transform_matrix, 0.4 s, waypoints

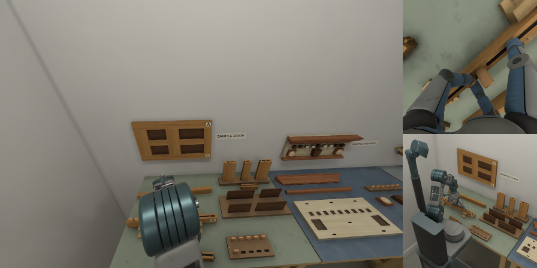R 396 277 74, 11 0 -99, 99 0 11, 0, tips 0 -6 154, 98 0 156, 0 13 156, -98 0 156. Base. Camera 26 156 785, 86 -5 -52, -5 -100 0
matrix: -0.001 0.994 0.111 0.396 1.000 0.001 0.005 0.277 0.005 0.111 -0.994 0.074; gripper: 0.000; thumb: 0.000 -0.006 0.154; index: 0.098 0.000 0.156; middle: 0.000 0.013 0.156; ring: -0.098 0.000 0.156
base: 0.000 0.000 0.000

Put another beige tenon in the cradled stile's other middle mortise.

matrix: -0.001 0.996 0.091 0.396 1.000 0.001 0.000 0.277 -0.001 0.091 -0.996 0.074; gripper: 0.004; thumb: 0.000 -0.010 0.155; middle: 0.000 0.016 0.157
base: 0.000 0.000 -0.001
